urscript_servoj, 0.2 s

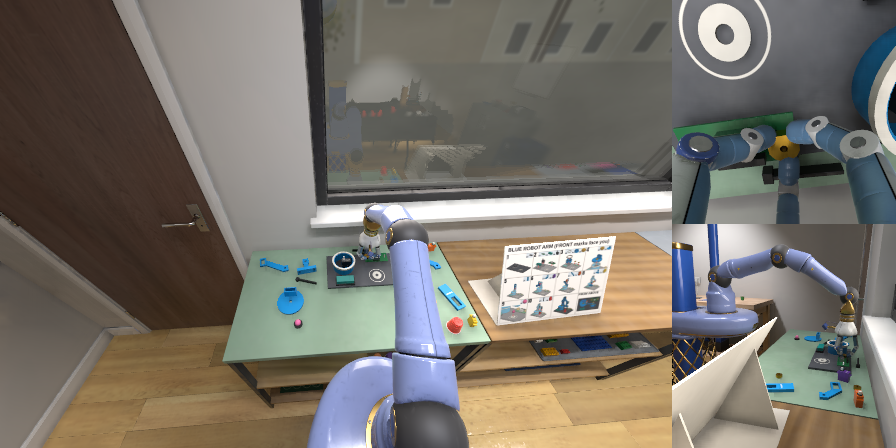R joints 10 68 12 57 -13 56 -49, 673 -48 842, 1 1 -100, 64 77 1, 17, tips 0 -16 144, 15 2 144, -13 13 145. Torso joints 591. Base. Camera 24 145 1623, 74 -6 -66, -8 -100 0
servoj([0.1821, 1.1889, 0.2162, 0.9916, -0.2331, 0.9727, -0.8519])
rq_move(224)
set_thumb([0.000, -0.016, 0.144])
set_index([0.015, 0.002, 0.144])
set_middle([-0.013, 0.013, 0.145])
set_torso([0.591])
set_base([0.000, 0.000, 0.0000])

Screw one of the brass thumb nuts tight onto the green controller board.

servoj([0.1668, 1.1840, 0.1840, 0.9937, -0.1991, 0.9686, -0.7124])
rq_move(250)
set_thumb([0.000, -0.002, 0.137])
set_index([-0.007, -0.004, 0.132])
set_middle([0.007, -0.003, 0.131])
set_base([0.000, 0.000, -0.0004])
